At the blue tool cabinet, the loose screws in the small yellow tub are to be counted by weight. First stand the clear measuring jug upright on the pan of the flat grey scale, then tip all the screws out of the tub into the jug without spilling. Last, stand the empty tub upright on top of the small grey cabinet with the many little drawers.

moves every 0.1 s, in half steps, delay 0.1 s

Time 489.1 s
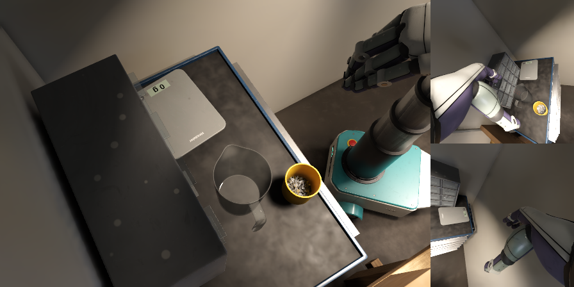C566 R553574409500600500404500527093t515490622i521603619m504605623r487605619l472601598e618564464 L553591311500600500596500473093t515510622i521397619m504395623r487394619l472399598e639588278

hold
L496514500501498502500t500496500i500503501m500504500r500504500l500502501
L486540503500494504500t500493500i500506502m500507500r500507500l500505503
L477566504501492506500t500490500i500509503m500510500r500510500l500507504
R502498499 L470584503501490506500t500490500i500510503m500511500r500510500l500506503
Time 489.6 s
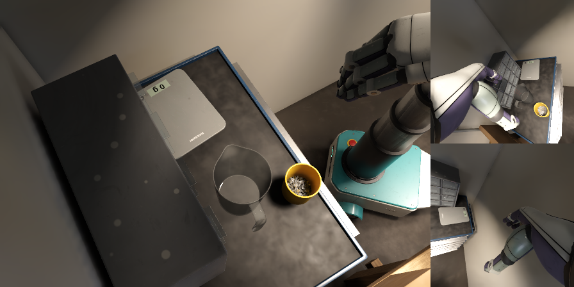C566 R553574409500600500404500527093t515490622i521603619m504605623r487605619l472601598e618564464 L550597311498600500597502476089t515504622i521401620m504400623r488400620l472402600e638591276

L466592505500488509500t500489500i500511502m500511500r500511500l501507503e499548482
L465596508500486509500t500489500i500511501m500511500r500511500l501508503e507534487
L467596507500486509500t500490500i500511501m500511500r500511500l501509503
R501500502 L466596505500488509500t500493500i500506500m500510500r500510500l500509503
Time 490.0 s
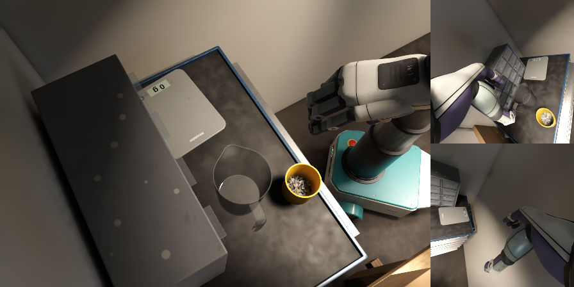C566 R553574409500600500404500527093t515490622i521603619m504605623r487605619l472601598e618564464 L542618312492600500599508485062t515491622i521415623m504414623r488414620l472411604e638601272

L466596505501488511500t500494500i500505500m500505500r500504500l500504501
L464598506501486511500t500495500m500504500r500504500l500504501
L464598506500486509500t500501500i499500500m500501500l500503501
L464596506500488509500t500493498i500507499m500505499
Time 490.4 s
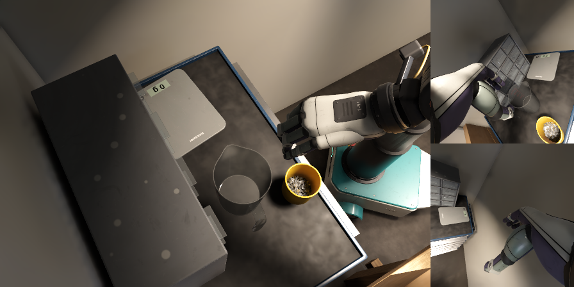C566 R553574409500600500404500527093t515490622i521603619m504605623r487605619l472601598e618564465 L534640314484599500599516495047t515484622i521421623m504422623r488421620l472418606e638604271

L466594505500488509500t500502500i500502500m500501500
L468590504500488509500t500499500
L472574504500490509500t500492499i500504500m500502500
L481554503499492507500t502479495i500512499m500505499
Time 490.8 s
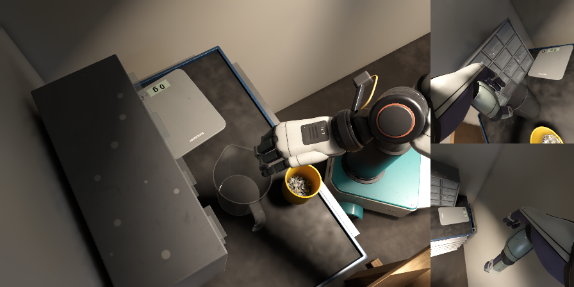C566 R553574409500600500404500527093t515490622i521603619m504605623r487605619l472601598e618564465 L526661315478598499598522504044t515483622i521423623m504424623r488423620l472420607e631610271

L490532503t500501500i500499500m500499500
L496512500
hold
hold
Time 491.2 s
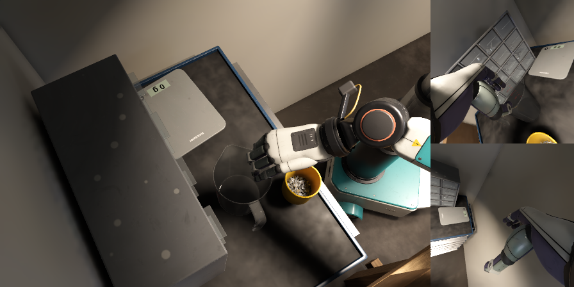C566 R553574409500600500404500527093t515490622i521603619m504605623r487605619l472601598e618564465 L524667315476597498597524506040t515479621i521425623m504424623r488423620l472420607e627614271

hold
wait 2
L502496499
L502496499500498500500
hold
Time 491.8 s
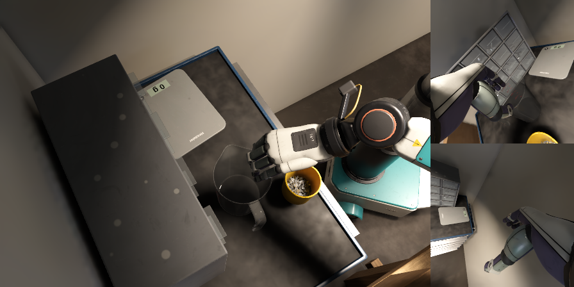C566 R553574409500600500404500527093t515490622i521603619m504605623r487605619l472601598e618564465 L524667315476597498597524507043t515482622i521423623m504423623r488423620l472420607e627614271

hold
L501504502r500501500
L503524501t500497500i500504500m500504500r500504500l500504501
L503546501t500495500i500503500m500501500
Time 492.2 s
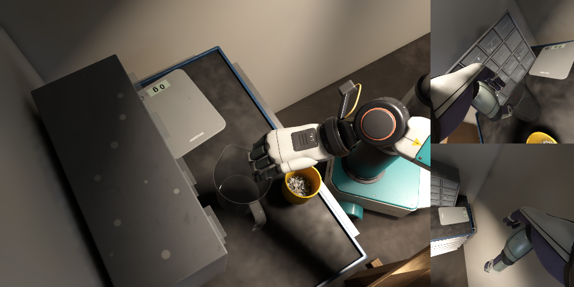C566 R553574409500600500404500527093t515490622i521603619m504605623r487605619l472601598e618564465 L524668315476597498597524507043t515482622i521423623m504423623r488423620l472421607e627614271

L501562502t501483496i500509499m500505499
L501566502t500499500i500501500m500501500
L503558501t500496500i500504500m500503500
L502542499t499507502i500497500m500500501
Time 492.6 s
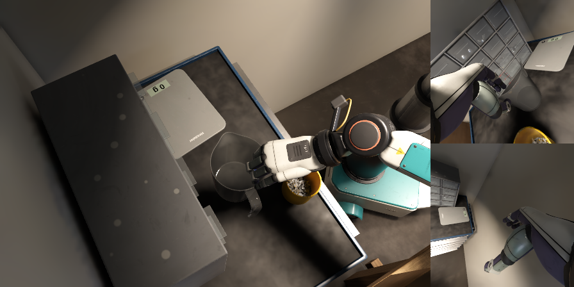C566 R553574409500600500404500527093t515490622i521603619m504605623r487605619l472601598e618564465 L524681315476597498597524507030t515473621i521429623m504427623r488426620l472424608e625617271

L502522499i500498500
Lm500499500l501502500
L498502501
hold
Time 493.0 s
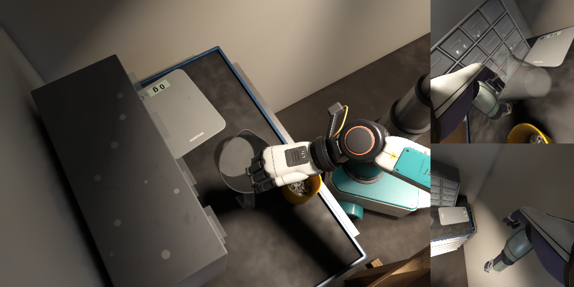C566 R553574409500600500404500527093t515490622i521603619m504605623r487605619l472601598e618564465 L524686315476597498597524507035t515478622i521427623m504427623r488426620l472425608e624619271

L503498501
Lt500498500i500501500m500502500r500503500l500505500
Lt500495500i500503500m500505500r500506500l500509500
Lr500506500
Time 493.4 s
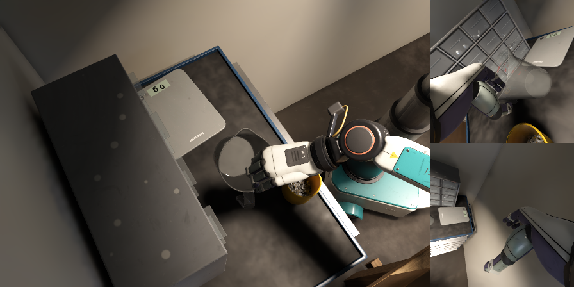C566 R553574409500600500404500527093t515490622i521603619m504605623r487605619l472601598e618564465 L524686315476597498597524507034t515477622i521428623m504428623r488428620l472428607e623619271

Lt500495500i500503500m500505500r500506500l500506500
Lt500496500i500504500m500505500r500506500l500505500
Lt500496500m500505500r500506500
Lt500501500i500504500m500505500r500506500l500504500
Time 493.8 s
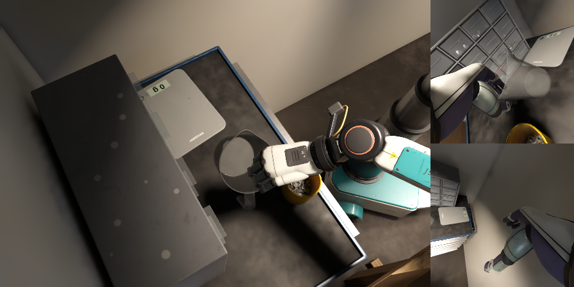C566 R553574409500600500404500527093t515490622i521603619m504605623r487605619l472601598e618564465 L524686315476597498597524507023t515472622i521432623m504435623r488435620l472436607e623619271

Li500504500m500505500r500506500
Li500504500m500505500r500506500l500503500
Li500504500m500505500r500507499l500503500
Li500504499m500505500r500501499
